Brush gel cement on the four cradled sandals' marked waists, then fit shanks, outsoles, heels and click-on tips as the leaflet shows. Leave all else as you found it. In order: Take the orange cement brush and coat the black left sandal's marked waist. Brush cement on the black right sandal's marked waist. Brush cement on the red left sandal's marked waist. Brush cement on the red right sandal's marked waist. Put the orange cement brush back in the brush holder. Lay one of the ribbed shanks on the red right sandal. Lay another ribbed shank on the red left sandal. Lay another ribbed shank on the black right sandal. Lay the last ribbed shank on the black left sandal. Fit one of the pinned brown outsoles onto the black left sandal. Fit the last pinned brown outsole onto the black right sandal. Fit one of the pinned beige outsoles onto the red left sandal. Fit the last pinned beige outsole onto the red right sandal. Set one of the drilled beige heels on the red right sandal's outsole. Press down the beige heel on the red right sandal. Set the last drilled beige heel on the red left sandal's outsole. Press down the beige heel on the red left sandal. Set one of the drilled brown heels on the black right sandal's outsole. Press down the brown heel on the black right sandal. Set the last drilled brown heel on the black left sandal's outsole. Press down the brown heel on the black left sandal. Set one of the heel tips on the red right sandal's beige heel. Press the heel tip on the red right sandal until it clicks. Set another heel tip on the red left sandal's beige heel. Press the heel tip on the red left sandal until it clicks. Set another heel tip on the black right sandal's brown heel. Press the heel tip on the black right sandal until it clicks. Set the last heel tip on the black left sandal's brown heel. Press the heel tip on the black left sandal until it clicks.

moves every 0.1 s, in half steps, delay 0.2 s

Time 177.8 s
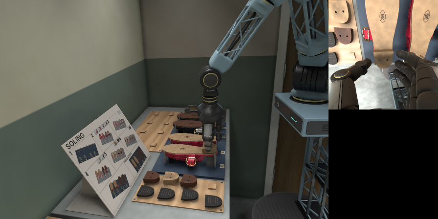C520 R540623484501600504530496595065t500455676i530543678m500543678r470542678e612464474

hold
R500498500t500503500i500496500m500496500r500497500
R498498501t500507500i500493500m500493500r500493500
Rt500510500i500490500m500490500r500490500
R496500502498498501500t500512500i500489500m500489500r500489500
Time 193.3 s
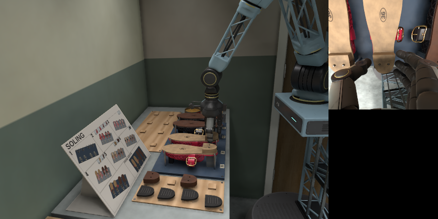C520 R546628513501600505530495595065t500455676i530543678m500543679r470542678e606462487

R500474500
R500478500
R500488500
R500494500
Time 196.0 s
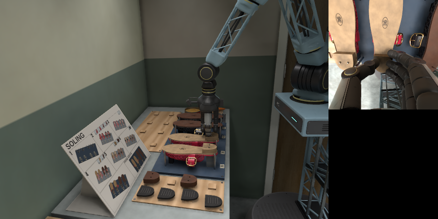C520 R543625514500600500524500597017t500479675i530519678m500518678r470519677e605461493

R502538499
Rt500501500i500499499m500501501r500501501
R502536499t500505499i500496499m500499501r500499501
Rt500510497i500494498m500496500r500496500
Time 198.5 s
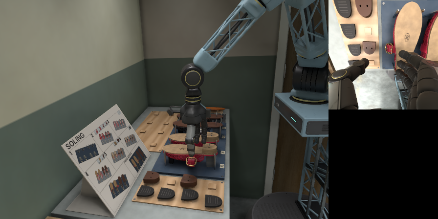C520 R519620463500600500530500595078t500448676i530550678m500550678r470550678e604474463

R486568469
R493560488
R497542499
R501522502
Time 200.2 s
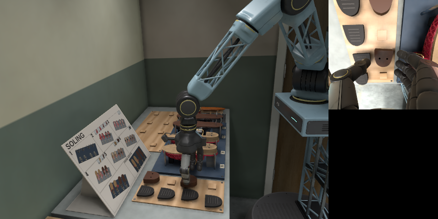C520 R515641453500600500531500595066t500454676i530543678m500544678r470544678e593487456

R498522501t500502500i500498500m500498500r500498500
R498512501t500508499i500495499m500495499r500495499
Rt500498501i500500501m500500501r500500501
Ri500501500m500501500
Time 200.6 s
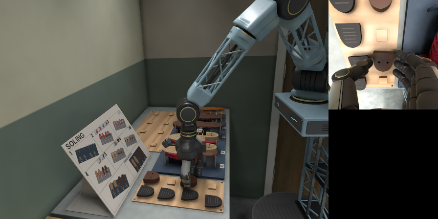C520 R515646453500600500532500595057t500459675i530540678m500540678r470540678e591490455

hold
hold
hold
hold
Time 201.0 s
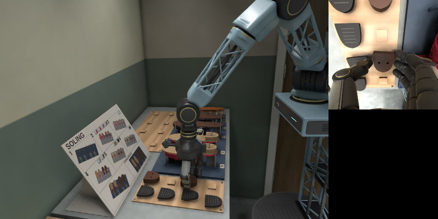C520 R515646453500600500532500595059t500458676i530541678m500541678r470541679e591490455

Rt500504500i500497500m500496500r500496499
Rt500507500i500493500m500493500r500492499
Rt500510500i500490500m500490500r500489500
Rt500505500i500495500m500495500r500495500
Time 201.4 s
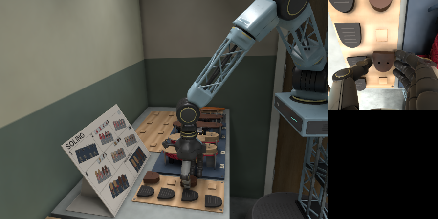C520 R515646453500600500531500595054t500460676i530538678m500538678r470538678e591490455

Rt500499500i500502500m500501500r500495500
Rt500506498i500498499m500497499r500499499
Rt500515496i500492498m500492498r500494498
Rt500524493i500486497m500487497r500491497
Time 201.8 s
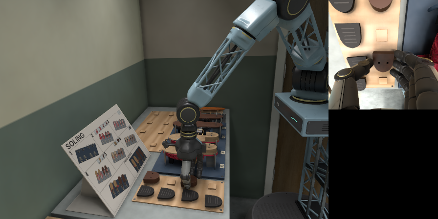C520 R515646453500600500531500595051t500462676i530537678m500536678r470531678e591490455

Rt500525492i500485497m500485496r500490497
Rt500523493i500484497m500483496
Ri500483496m500482496r500495499
hold
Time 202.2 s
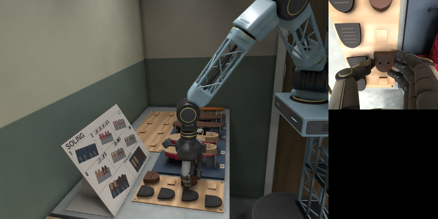C520 R515646453500600500531500595045t500468675i530536678m500536678r470523675e591490455

R500494500
R500484500
R502464499
R501442502
R504420507
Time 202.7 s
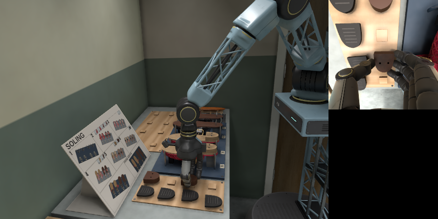C520 R515644453500600500531500595044t500467675i530535678m500535678r470523675e592488455

R510408519
R522410536
R530424561
R542444579
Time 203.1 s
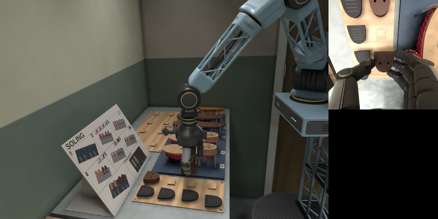C520 R516628455499600500531501595044t500467675i530535678m500535678r470523675e601477461

R549462592501498497500
R555478598
R554492605501498497500
R557498606500498500500
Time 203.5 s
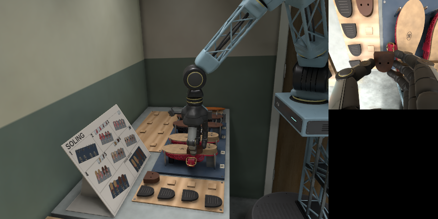C520 R525618471500600500531500595044t500467675i530535678m500535678r470523675e608467472

R557500606
R558500605502498499500
R556500604
R556500604501498497500
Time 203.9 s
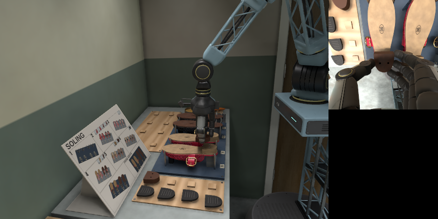C520 R536617492499600499530501595044t500467675i530535678m500535678r470523675e612460485

R557500606
R558500605
R557500603502498499500
R557500603
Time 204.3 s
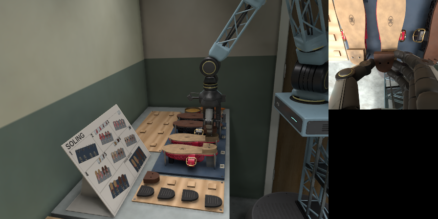C520 R547618514500600499529501596044t500467675i530535678m500535678r470523675e615456496

R557502606502496499500
R556502604e507492542
R553502599
R545506585
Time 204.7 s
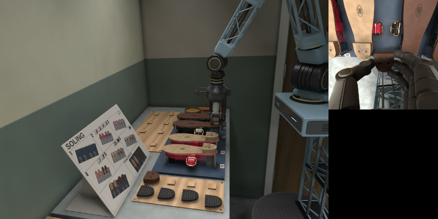C520 R559618534500600499526501596044t500467675i530535678m500535678r470523675e617453507

R535510565
R522510541
R510506519
hold
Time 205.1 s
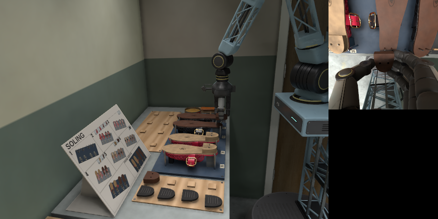C520 R567619550500600499526501596044t500467675i530535678m500535678r470523675e616453513

hold
hold
hold
hold
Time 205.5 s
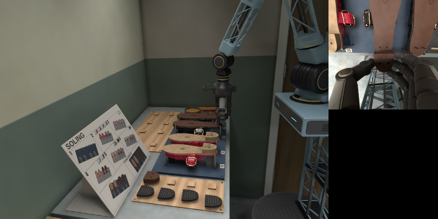C520 R568620552500600500526500596044t500467675i530535678m500535678r470523675e616453513

hold
R498502501
R496502500
R489502501500502500500
R481502503502504499500
R475504504504504498500
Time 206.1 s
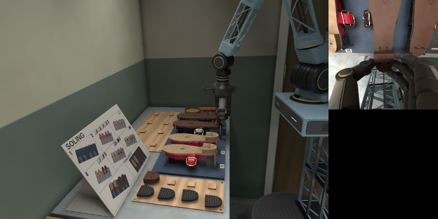C520 R567620552500600500526500596044t500467675i530535678m500535678r470523675e615453513

R471504504504504500500
R474506503504504500500
R481508503503504501500
R489512501
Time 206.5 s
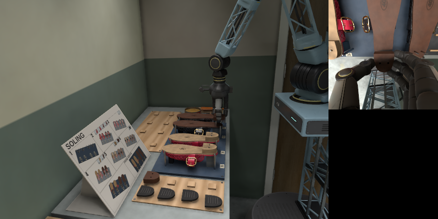C520 R562621553501600502529497596044t500467675i530535678m500535678r470523675e610456510

R495512503
R498514501
R500516500
R502522499
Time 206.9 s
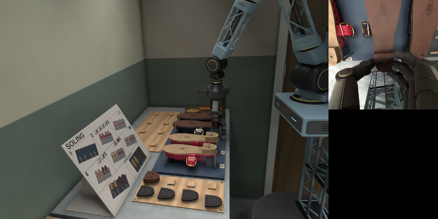C520 R560623553501600503531497595044t500467675i530535678m500535678r470523675e607457510

R502528499
R500528500
R500524500
R500518500
